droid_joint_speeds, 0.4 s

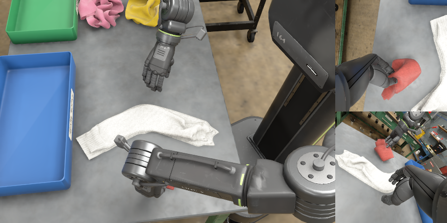R joints 107 66 -125 137 52 -43 49, 408 -164 921, 0 0 -100, 79 61 0, 40, tips 13 13 104, 17 66 105, 4 66 106, -10 66 102, -23 68 92. L joints 92 18 -112 68 109 -73 78, 538 53 882, -61 -38 -70, -58 -38 72, 6, tips 12 -30 105, 17 -47 106, 3 -49 105, -11 -43 102, -23 -43 92. Torso joints 708. Base. Camera 660 309 1626, -26 -46 -85, -89 46 3

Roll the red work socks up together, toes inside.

[-0.01, 0.00, 0.00, 0.00, -0.02, 0.00, 0.01, 0.50, 0.000, 0.000, 0.000, 0.000, 0.000, 0.000, 0.000, 0.000, 0.000, 0.000, 0.000, 0.000, 0.000, 0.000, 0.000, -0.18, -0.24, -0.15, -0.86, 0.55, -0.21, -0.63, 1.00, 0.000, 0.000, 0.000, 0.000, 0.000, 0.000, 0.000, 0.000, 0.000, 0.000, 0.000, 0.000, 0.000, 0.000, 0.000, 0.003, 0.000, 0.000, 0.000]
